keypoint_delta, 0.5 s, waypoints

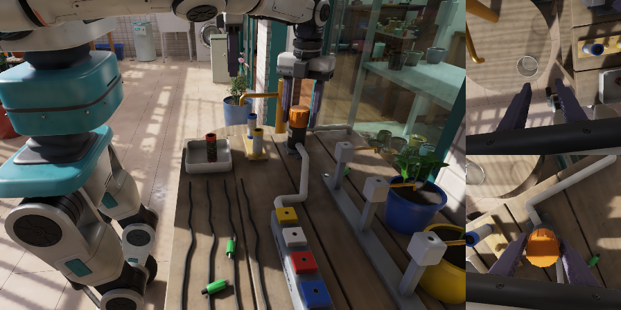R 173 312 695, 0 100 0, 86 0 -51, 62. L -3 227 883, 0 100 0, 9 0 -100, 44. Camera 401, -1 52 86, 100 1 0

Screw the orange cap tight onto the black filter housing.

R500501499489499459511499543 L500500500
